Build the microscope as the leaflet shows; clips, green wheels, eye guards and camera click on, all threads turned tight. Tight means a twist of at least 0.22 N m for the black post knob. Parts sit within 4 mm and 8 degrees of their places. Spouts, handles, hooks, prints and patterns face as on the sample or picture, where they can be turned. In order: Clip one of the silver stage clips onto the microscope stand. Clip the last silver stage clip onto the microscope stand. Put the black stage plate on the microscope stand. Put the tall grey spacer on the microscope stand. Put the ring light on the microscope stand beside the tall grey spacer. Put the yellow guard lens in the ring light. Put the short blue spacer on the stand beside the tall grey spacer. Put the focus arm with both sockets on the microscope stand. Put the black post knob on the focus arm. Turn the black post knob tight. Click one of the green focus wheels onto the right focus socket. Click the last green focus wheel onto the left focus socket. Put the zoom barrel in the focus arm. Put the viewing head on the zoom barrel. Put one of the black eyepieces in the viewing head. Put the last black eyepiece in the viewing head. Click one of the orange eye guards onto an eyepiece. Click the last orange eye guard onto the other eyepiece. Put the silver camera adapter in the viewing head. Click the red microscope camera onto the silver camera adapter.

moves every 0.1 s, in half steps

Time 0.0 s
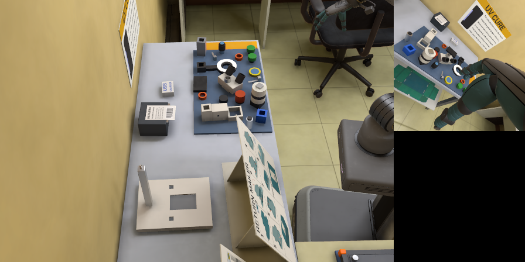C550 R618721562500600500401500516081t513490603i518589604m503590605e695703508

R497500499
E510500
E535500
E568500
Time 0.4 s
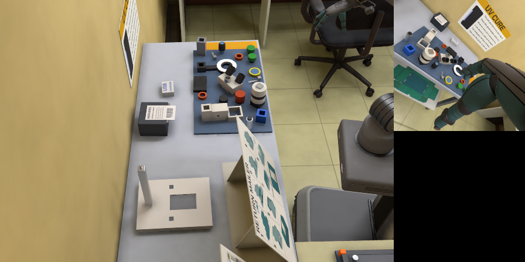C550 R618721562500600500401500516081t513490603i518589604m503590605e695703508

E594500
E602500
E587500
E556500
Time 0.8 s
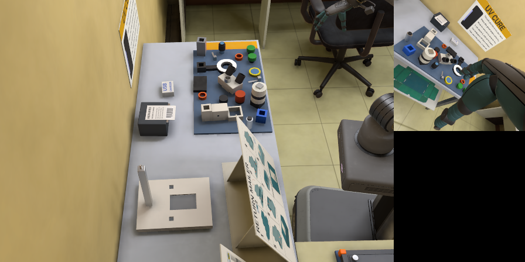C550 R618721562500600500401500516081t513490603i518589604m503590605e695703508

hold
hold
hold
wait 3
R498498502
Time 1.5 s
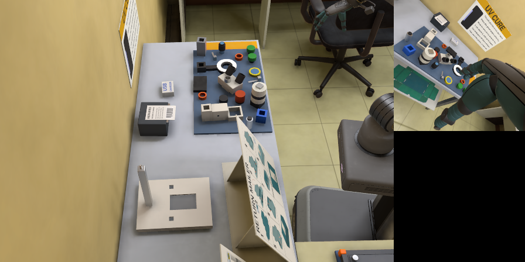C550 R618721562500600500401500516081t513490603i518589604m503590605e695703508

R498490502e500490500
R498474500e500474500
R498456500e500458500
R498442500e496448500
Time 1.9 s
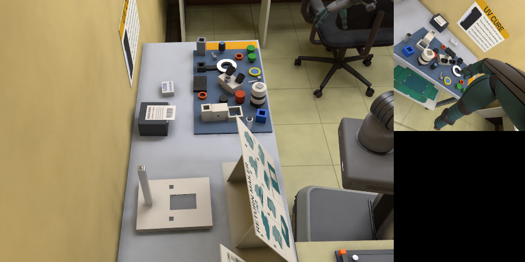C550 R618717562500600500401500516081t513490603i518589604m503590605e694699508

R498438500e496446500
R498444500e498448500
R498450500e500450500
R498452500e500450500
